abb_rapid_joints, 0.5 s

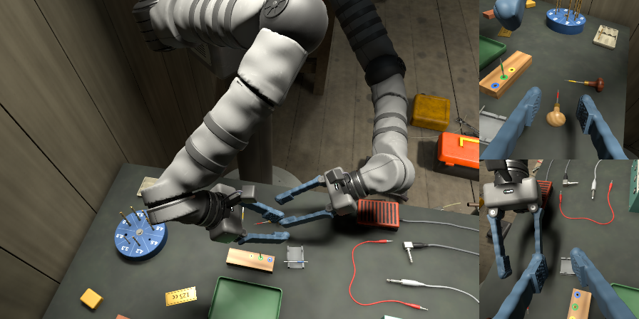R joints 112 -14 126 117 59 119 159, 482 -294 150, 35 63 -69, 88 -48 0, 30. L joints 50 1 -61 66 -103 88 -102, 428 -224 60, -48 -75 -46, -84 54 0, 46. Camera 716 -502 806, -52 31 -80, 60 79 -8
T_ROB_R: MoveAbsJ [112.3,-13.6,126.3,116.9,59.2,119.5,159.3], vmax, fine, tool0;
T_ROB_R: g_MoveTo 30.0;
T_ROB_L: MoveAbsJ [50.0,0.6,-61.2,66.4,-103.0,87.7,-101.9], vmax, fine, tool0;
T_ROB_L: g_MoveTo 46.4;

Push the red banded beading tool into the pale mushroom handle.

T_ROB_L: MoveAbsJ [54.1,3.7,-59.6,71.4,-101.2,90.8,-98.1], vmax, fine, tool0;
